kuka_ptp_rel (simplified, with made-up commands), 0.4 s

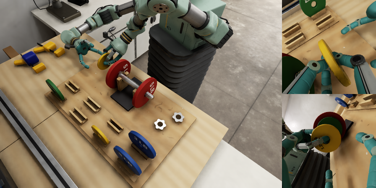R joints 62 39 -62 60 -57 106 -127, 531 -146 105, -25 97 0, 0 0 -100, 122, tips 0 -69 147, 60 35 147, -59 35 147. L joints 130 -8 -129 120 -144 73 40, 506 -60 114, 76 -7 -65, 6 -98 18, 7, tips 0 10 144, -13 8 136, 7 -5 142. Torso joints 478. Base. Camera 720 585 738, -33 -49 -81, -83 55 1

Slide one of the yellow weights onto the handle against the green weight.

R: PTP_REL {A1 0.04, A2 -0.04, A3 -0.03, A4 -0.22, A5 -0.06, A6 0.21, A7 -0.16}
L: PTP_REL {A1 -0.16, A2 -0.05, A3 -0.01, A4 -0.12, A5 -0.05, A6 0.06, A7 -0.07}
L: GRIP(33.1)
